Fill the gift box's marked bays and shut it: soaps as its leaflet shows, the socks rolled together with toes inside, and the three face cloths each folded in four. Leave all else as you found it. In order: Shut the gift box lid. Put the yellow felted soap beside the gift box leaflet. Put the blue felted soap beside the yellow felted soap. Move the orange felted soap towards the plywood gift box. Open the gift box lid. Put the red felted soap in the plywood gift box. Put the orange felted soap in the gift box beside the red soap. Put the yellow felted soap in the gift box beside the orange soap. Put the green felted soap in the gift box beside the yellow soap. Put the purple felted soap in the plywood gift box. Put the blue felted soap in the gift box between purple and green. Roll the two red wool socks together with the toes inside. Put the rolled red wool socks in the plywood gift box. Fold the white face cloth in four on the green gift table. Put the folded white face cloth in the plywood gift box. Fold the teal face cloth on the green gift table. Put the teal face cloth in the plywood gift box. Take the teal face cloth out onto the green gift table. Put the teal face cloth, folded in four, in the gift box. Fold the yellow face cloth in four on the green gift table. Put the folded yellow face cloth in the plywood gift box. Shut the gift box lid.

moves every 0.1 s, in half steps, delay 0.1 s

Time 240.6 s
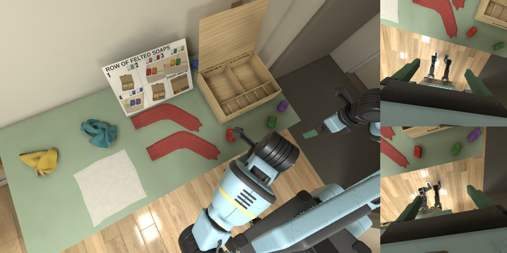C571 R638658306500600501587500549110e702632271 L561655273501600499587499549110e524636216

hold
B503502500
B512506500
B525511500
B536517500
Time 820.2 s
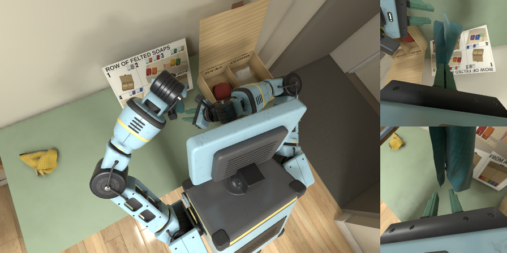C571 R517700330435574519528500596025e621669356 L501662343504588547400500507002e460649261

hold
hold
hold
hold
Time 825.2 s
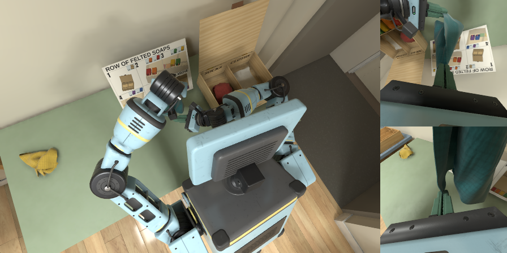C571 R506711330421559518522500598002e616682359 L501662343504588547400500507002e460649261

R533494501505498487500e517464493 L483506481495504498500
R545490503508498477500e523452493 L476508473495506498500
R554488504510498472500 L473512466492508497500
R552484500509496470500 L473514461491510495500
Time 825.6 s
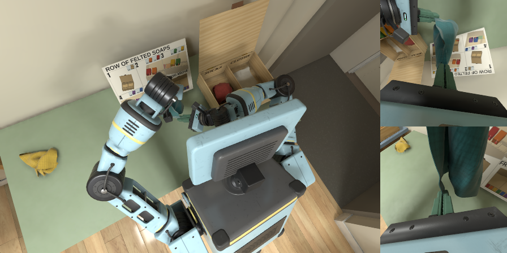C571 R512710330427566519521494598002e619676358 L498663339506589545401502510002e456651258

R548484500509494470500 L475516461491512495500
R539482499509492470500 L477518460490512498500
R533480495507490471500 L479520461490510498500
R527478493508486473500 L481522460491510499500
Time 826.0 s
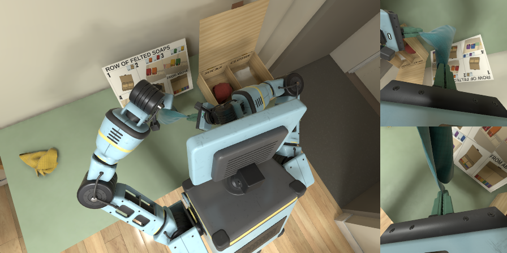C571 R523706330443579521514484598002e622667355 L492667331512592538402505518002e450655253

R525478492508484473500 L483522459491512499500
R523476493506484474500 L487524460491512499500
R523474493506484474500e487468484 L489526459491510499500
R519474494506484474500e484468483 L494528459491510499500
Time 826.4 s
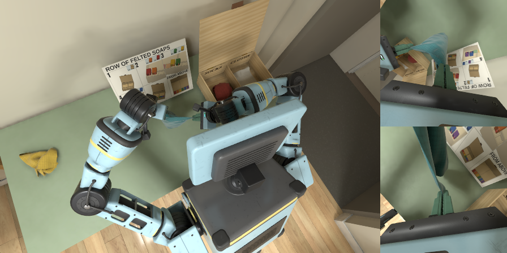C571 R529701328458589520498477597002e620661353 L488672322515594531404507526002e445659248

R517474495506484474500 L496528460491512499500
R515476494503482475500 L501530461491512499500
R511476495497478477500 L503530460492512501500
R511474495495478478500 L505530461490510502500
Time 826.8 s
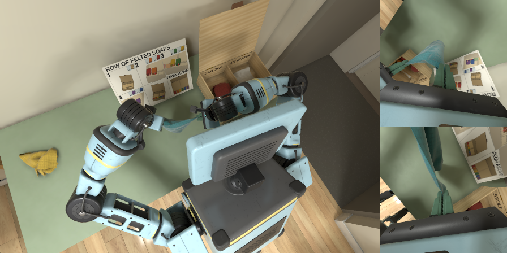C571 R532696326472594519483476596002e616655349 L487677314518595524406509533002e441663243

R511474495495478478500 L508532462490510502500
R509474496496478480500 L510532463492510501500
R507476497494478481500 L511530465493510503500e493506483
R506480498496482484500 L508524473494508502500
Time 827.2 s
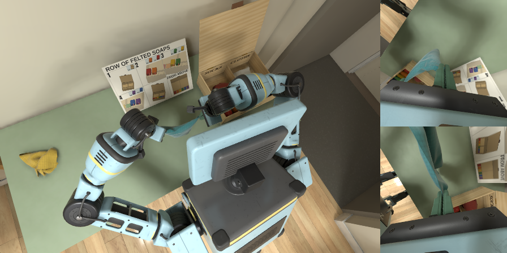C571 R535690325487599511461485591002e611654348 L489685304518597516409510540002e438667240

R504486498497488488500 L507514482496506500500
R502492499 L505506491
hold
hold
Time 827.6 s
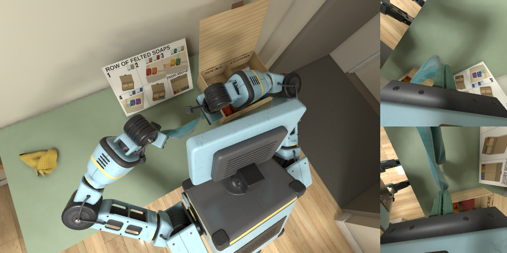C571 R536687325496600507452491587002e608653347 L490689299517598512411511544002e437667238

hold
hold
hold
hold
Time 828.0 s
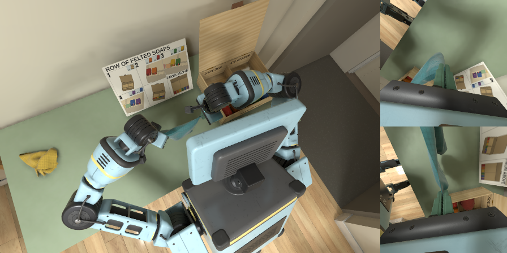C571 R536687325495600508452491587002e608653347 L490689299518598512411511544002e437667238

hold
hold
hold
hold
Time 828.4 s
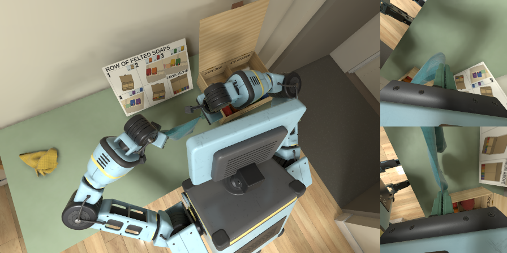C571 R536687325495600508452491587002e608653347 L490689299518598512411511544002e437667238

hold
hold
hold
hold
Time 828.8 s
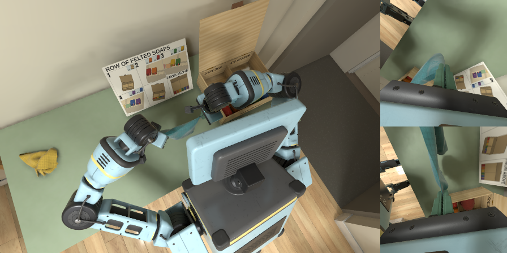C571 R536687325495600508452491587002e608653347 L490689299517598512411511544002e437667238

hold
hold
hold
hold
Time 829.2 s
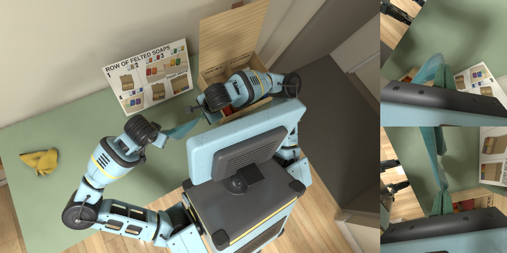C571 R536687325495600508452491587002e608653347 L490689299517598512411511544002e437667238

hold
hold
hold
hold
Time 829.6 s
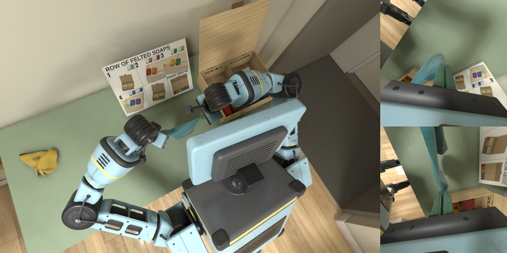C571 R536687325495600508452491587002e608653347 L490689299517598512411511544002e437667238

hold
hold
hold
hold
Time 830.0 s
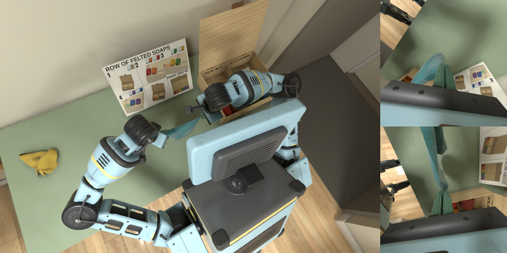C571 R536687325495600508452491587002e608653347 L490689299517598512411511544002e437667238

hold
hold
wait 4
L500500500497492499500
L500500500497482497500
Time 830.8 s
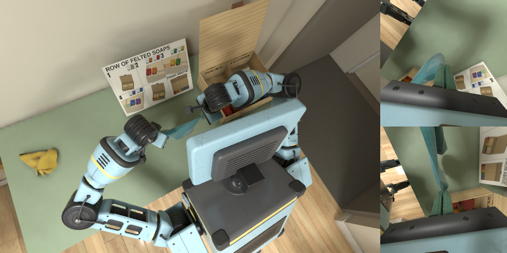C571 R536687325495600508452491587002e608653347 L490689299517598512411511544002e437667238

L500500500497474497500
L497500499496470495500
L497500499495468493500
L500500500495466493500
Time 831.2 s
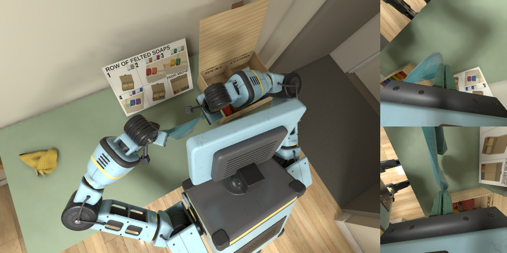C571 R536687325495600508452491587002e608653347 L490689299518598512405514527002e437667237

L500500500496466495500
L500500500496466495500
L500500500495466493500
L499500498495466493500e501490487
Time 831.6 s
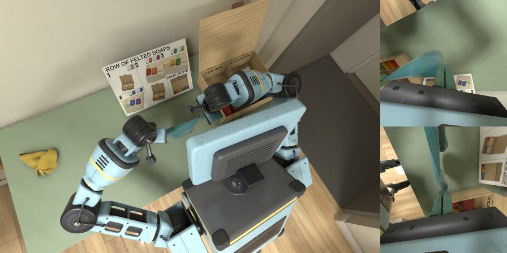C571 R536687325495600508452491587002e608653347 L490689299518597513402519500002e437666236

L497500499496466495500
L500500500496468495500
L500500500495468493500
L498500501495466493500
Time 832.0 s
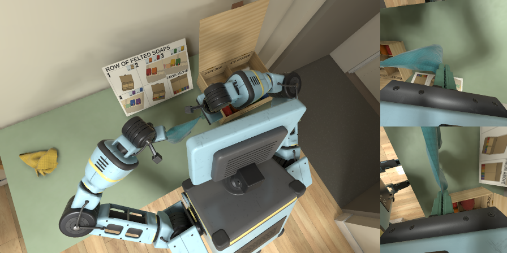C571 R536687325495600508452491587002e608653347 L490689299519597514406522475002e437664234

L498500501496466495500
L500500500496468495500
L499500498495468493500
L499500498495466493500
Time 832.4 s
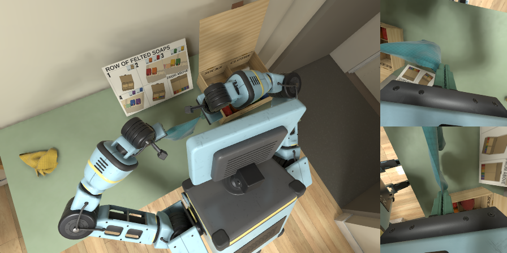C571 R536687325495600508452491587002e608653347 L490689299520597515417525451002e437664232

L500500500495466493500
L500500500497468493500
L500500500497468493500
L497500499495466493500e497506499
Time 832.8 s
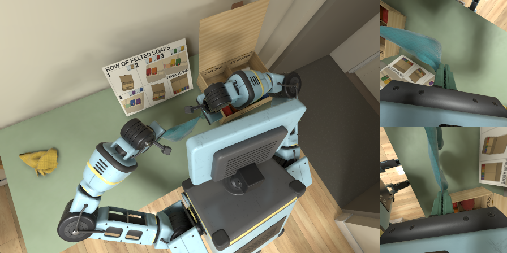C571 R536687325495600508452491587002e608653347 L489689299520596517433526430002e437663231

L498500501495466493500
L500500500495466493500
L500500500495468493500
L500500500497468493500
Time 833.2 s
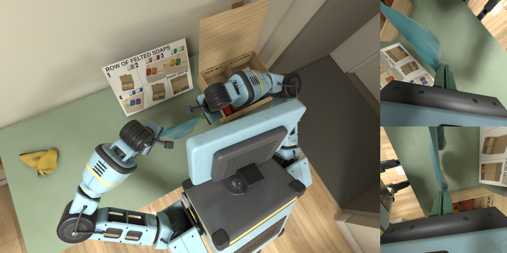C571 R536687325495600508452491587002e608653347 L489689299521596518452526416002e437664230

L500500500497466493500e497506497
L499500498495466493500
L497500499495468493500e497506499
L498500501495468493500
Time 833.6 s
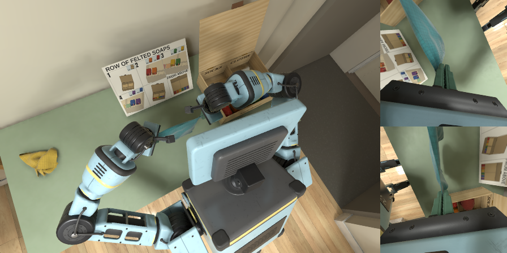C571 R536687325495600508452491587002e608653347 L489689299521596520480525405002e436664229

L500500500495466493500
L499500498497466493500
L497500499497468493500
L497500499495468493500
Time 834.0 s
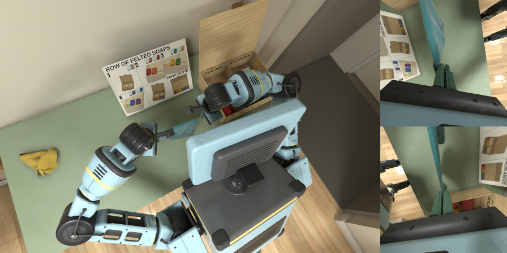C571 R536687325495600507452491587002e608653347 L489689299520595522506522403002e436664228

L500500500496474495500
L500500500497482497500
R503500501
L497500499500498500500
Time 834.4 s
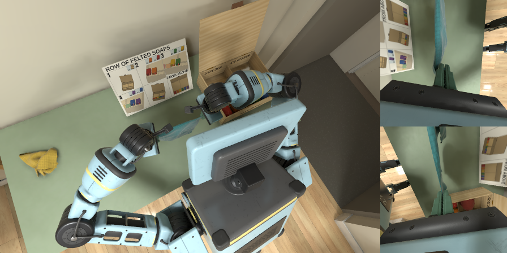C571 R536687325495600507452491587002e608653347 L489689299520595523525518405002e436664227

L497500499500500500500
hold
hold
hold
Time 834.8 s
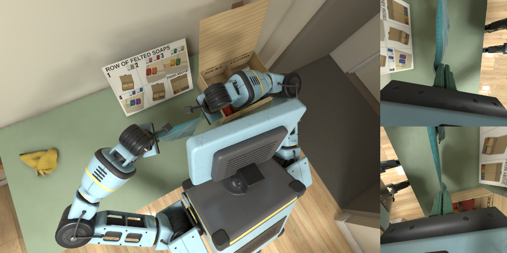C571 R536687325495600507452491587002e608653347 L489689299520595524526518405002e436664227

hold
hold
hold
hold
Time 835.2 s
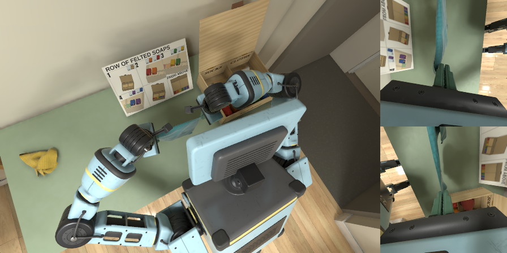C571 R536687325495600507452491587002e608653347 L489689299520595524526518405002e436664227

hold
hold
hold
hold
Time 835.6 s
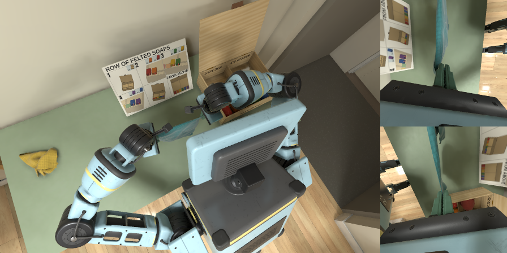C571 R536687325495600507452491587002e608653347 L489689299520595524526518405002e436664227

hold
hold
hold
hold
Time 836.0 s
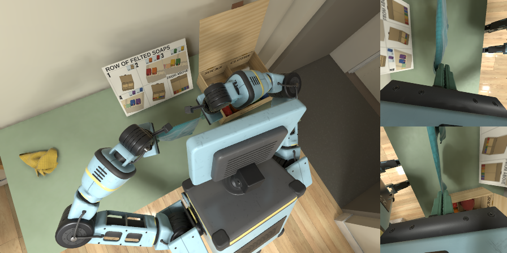C571 R536687325495600507452491587002e608653347 L489689299520595524526518405002e436664227

hold
L499500498500500500500
L499500498501500493500
L497502499503498488500
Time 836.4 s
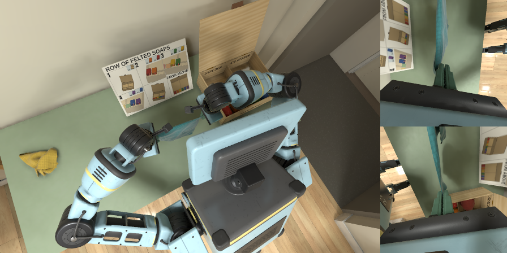C571 R536687325495600507452491587002e608653347 L489689299521595524527518405002e436664227

L497502499507498480500
L499502498509498475500
L499502498508496473500
L497502499508496473500
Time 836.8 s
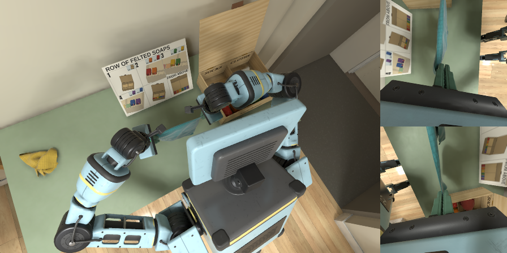C571 R536687325495600507452491587002e608653347 L489689299532591527530518406002e434669222

L497500499508498473500
L497500499508498473500
L497500499508496473500
L497500499508496473500
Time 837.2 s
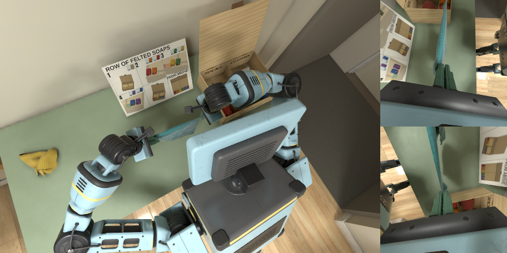C571 R536687325495600507452491587002e608653347 L489689299549581533536516408002e431676216

L497500499510496472500
L497498499510496472500
L497498499508496473500
L497498499508498473500
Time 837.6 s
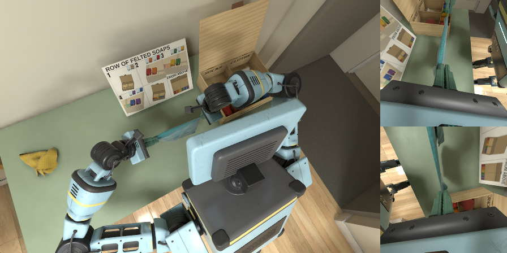C571 R536687325495600507452491587002e608653347 L489689299565564540543512411002e430683209

L497498499510498472500
L497498499511496474500
L497498497507496480500
L497500499505498487500
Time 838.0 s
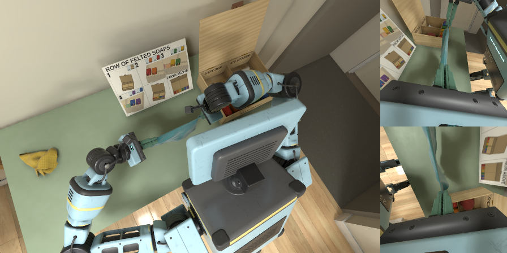C571 R536687325495600507452491587002e608653347 L488689298576547546548508413002e431688202

L498500501503500492500
hold
hold
hold
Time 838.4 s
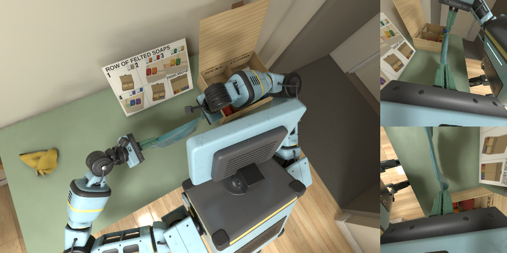C571 R536687325495600508452491587002e608653347 L488689298578540547549506413002e431690200

hold
hold
hold
hold
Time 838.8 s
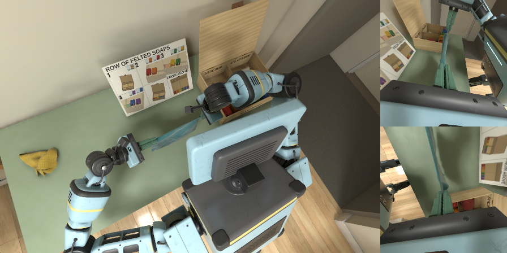C571 R536687325495600508452491587002e608653347 L488689298578540547549506413002e431690200

hold
hold
hold
hold
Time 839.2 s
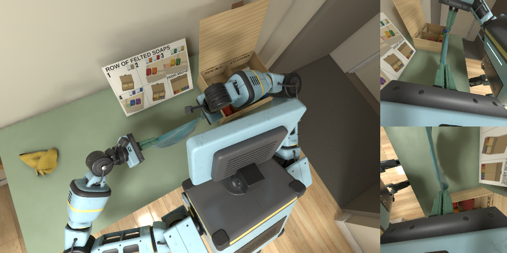C571 R536687325495600508452491587002e608653347 L488689298578540547549506413002e431690200

hold
hold
hold
hold
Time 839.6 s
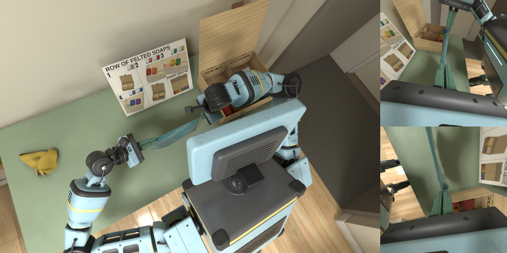C571 R536687325495600507452491587002e608653347 L488689298578540547549506413002e431690200

hold
hold
hold
hold
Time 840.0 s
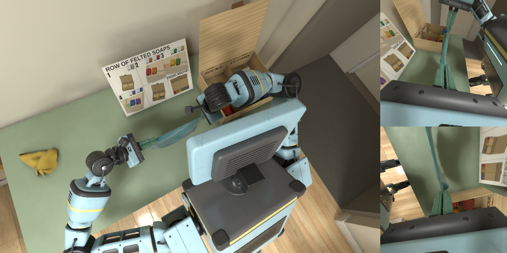C571 R536687325495600507452491587002e608653347 L488689298578540547549506413002e431690200

hold
R501512502 L498512501497500503500
R500524504e504506505 L495524504496500506500e501494502
R498534510500498500500e503510507 L493532509496500506500
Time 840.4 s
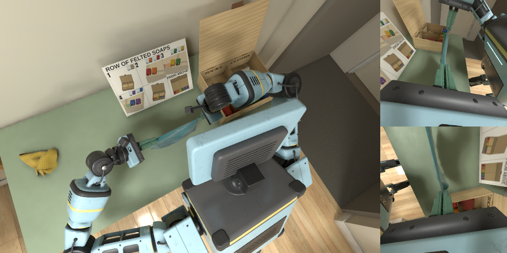C571 R536688325495600508452491587002e608653347 L488690298578542547549506413002e431690200

R497538512 L491536515496500506500
R493540518502500499500 L486538519496500506500
R490538524503500501500 L483536522498498505500
R489534524 L480530526497498503500
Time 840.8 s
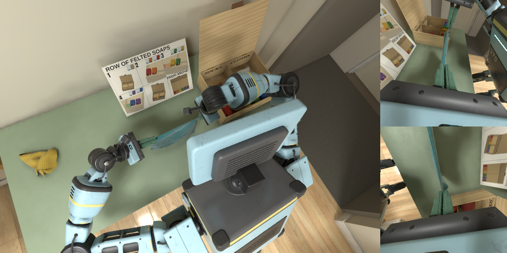C571 R535695327495600508451491587002e608657349 L487696301576546546548506413002e430689203

R486530528503500501500 L479526528497500503500
R483526533 L478522531
R482524536503500501500 L478520531499498503500
R482522536 L478520531498498505500
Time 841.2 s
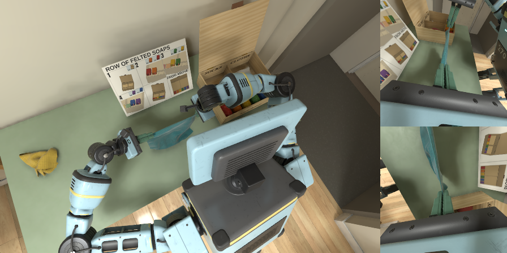C571 R532703334495599509451489587002e607661351 L482703308575548545548506413002e430690208

R482522536e494510502 L478522531
R482522536503500501500 L478524531499500503500
R484524535 L478526531499500503500
R483526533 L479526528497498503500
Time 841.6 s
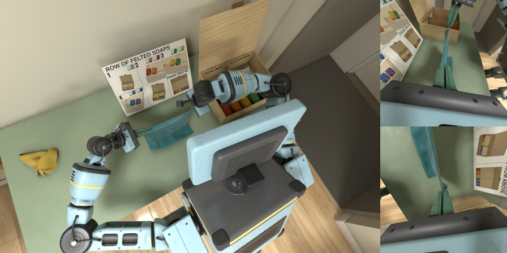C571 R528707341494599510451488587002e606664352 L479708314574550544548506413002e429691215

R483528533 L479528528
R485528530503500501500 L479528528499500503500
R485530530 L480528526499500503500
R486530530 L482530525497498503500
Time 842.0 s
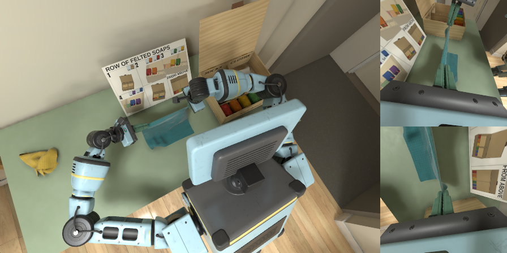C571 R524714348493599511451487586002e603669353 L475715321574552544548506412002e429693221

R486532530 L480532526
R486532530 L480532524499498503500
R487534527e489510500 L481534523498500505500
R487534525e489512500 L483534522
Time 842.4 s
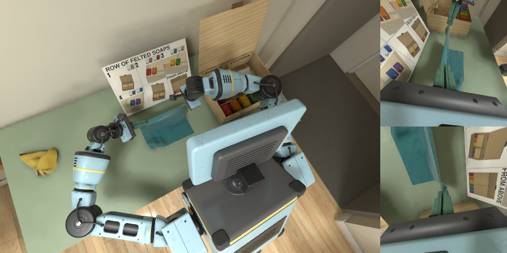C571 R520721354493599511451487586002e601673354 L472722327573553543548506413002e430695226

R489532524 L484532520499498503500
R493528518 L487528514499498503500
R495518513 L489518509
R499510509 L493508505
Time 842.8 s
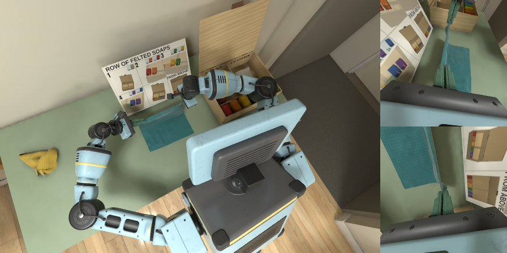C571 R518728359493599511451487586002e599676354 L469729332571555543548506412002e430697231

hold
hold
L495500498
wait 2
R506500493503502501500 L500502489500498504500e497488484
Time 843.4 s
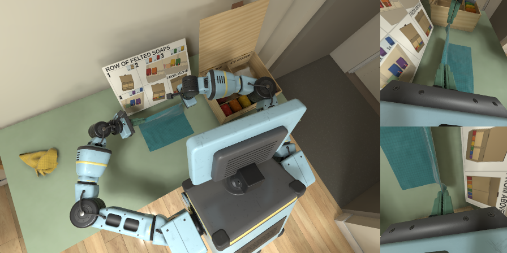C571 R517729360493599512451486586002e598677354 L469730332571556543548506412002e431698232

R512502482505502502500 L505504481499496509500
R517504473507502501500 L508506473501494513500
R521508467507502501500 L508512466502494514500
R521510467505502502500 L509514466503494516500
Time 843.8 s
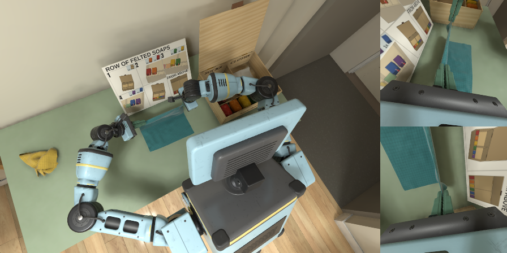C571 R518730357492599514452484586002e600677355 L470731330568558544549508413002e430696228

R521512467506502504500 L509514466503494516500
R522514469510502504500e516490502 L509514466501494517500
R521514467510502504500e511488500 L509516466501494519500
R519514468510502504500 L508518468501494519500
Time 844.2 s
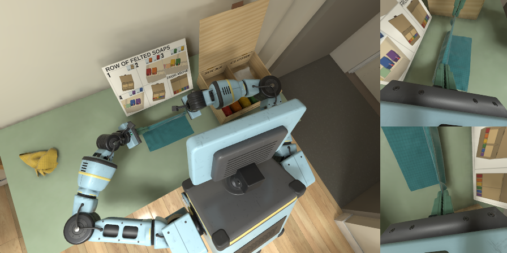C571 R523733348488597521454476585002e604676356 L473735322559565548551517416002e429694219

R519518473510500504500 L508520468500494520500
R519520473513500505500 L508520468500494520500
R519522473513502505500 L507522469500494520500
R519524473513502505500 L505522470500494520500
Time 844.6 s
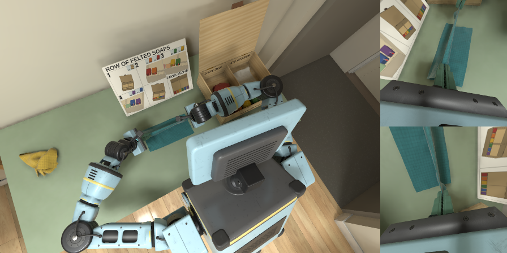C571 R526737341484594529455467583002e605676356 L477739315548572551551525417002e429693213

R518526475510502504500 L505524470499494518500
R519528477510502504500 L505526472497494519500
R519528479512502503500 L506530474498494520500
R517530480513504505500 L504530474498494520500
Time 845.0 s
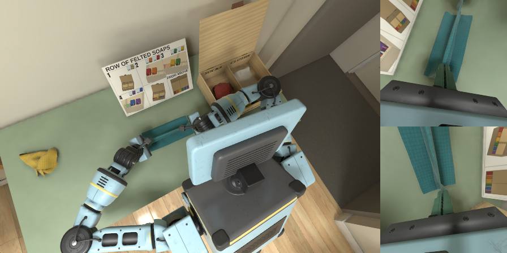C571 R528742336480591536457459581002e603677356 L479743310538576552550531419002e429693210

R516532482512504503500e479510496 L503532475495494519500
R515534483512502503500e480512498 L500534478495494519500
R515534485510502504500e479516496 L499534481497496519500
R513530490508502503500e483510496 L498528486498496516500
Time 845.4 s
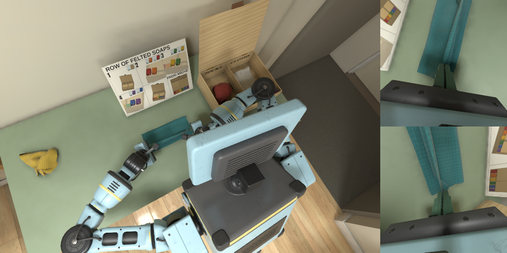C571 R530749330476586545461449577002e598680355 L482751304525582552547537420002e429694210

R511522495506502500500e489512500 L496520491497496512500
Re496508502 L493510494
hold
L492500497500498504500
